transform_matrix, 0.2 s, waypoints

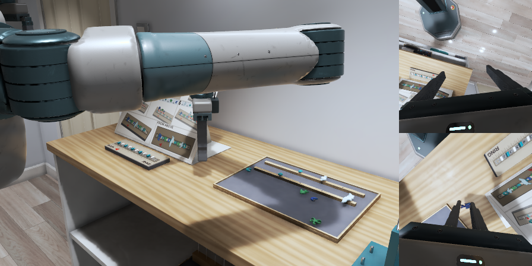R 540 -295 68, 0 0 -100, 93 36 0, 28. L 503 285 303, 0 0 -100, 0 100 0, 128. Base. Camera -302 -592 456, 88 32 -34, 34 -94 -1
right matrix: -0.359 0.933 -0.001 0.540 0.933 0.359 -0.004 -0.295 -0.003 -0.002 -1.000 0.068; gripper: 0.028
left matrix: -1.000 0.000 -0.002 0.503 0.000 1.000 0.002 0.285 0.002 0.002 -1.000 0.303; gripper: 0.128
base: 0.000 0.000 0.000

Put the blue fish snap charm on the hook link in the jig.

right matrix: -0.174 0.985 -0.003 0.535 0.985 0.174 -0.003 -0.225 -0.003 -0.003 -1.000 0.069; gripper: 0.000
left matrix: -1.000 0.000 -0.001 0.503 0.000 1.000 0.001 0.285 0.001 0.001 -1.000 0.303
